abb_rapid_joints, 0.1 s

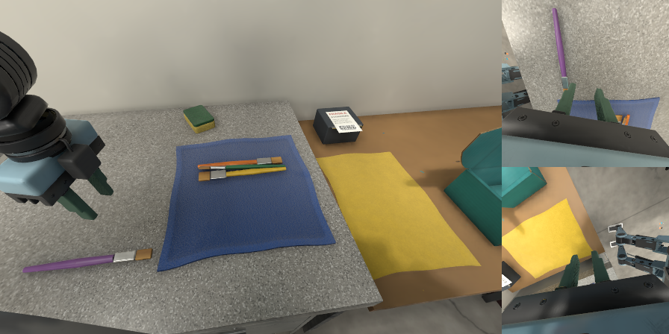R joints 108 69 -52 126 106 -115 -30, 372 -332 585, 0 1 -100, -100 0 0, 24. L joints 118 67 -72 133 103 -103 -22, 361 284 539, 1 0 -100, 100 0 1, 36. Torso joints 400. Base. Head 7 47. Camera 195 9 831, 68 8 -73, 12 -99 0
T_ROB_R: MoveAbsJ [108.3,69.2,-52.4,126.2,105.7,-114.7,-30.4], vmax, fine, tool0;
T_ROB_R: g_MoveTo 23.7;
T_ROB_L: MoveAbsJ [118.3,67.5,-72.4,133.3,103.1,-102.9,-22.4], vmax, fine, tool0;
T_ROB_L: g_MoveTo 35.9;
Set_torso [400.3];
Set_base [0.0,0.0,0.0];
Set_head [6.9,47.0];

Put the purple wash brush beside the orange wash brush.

T_ROB_R: MoveAbsJ [108.3,69.3,-52.4,126.2,105.7,-114.7,-30.5], vmax, fine, tool0;
T_ROB_L: MoveAbsJ [118.4,67.3,-72.4,133.2,103.1,-102.9,-22.3], vmax, fine, tool0;
Set_base [-0.1,-0.2,0.1];
Set_head [6.9,47.2];
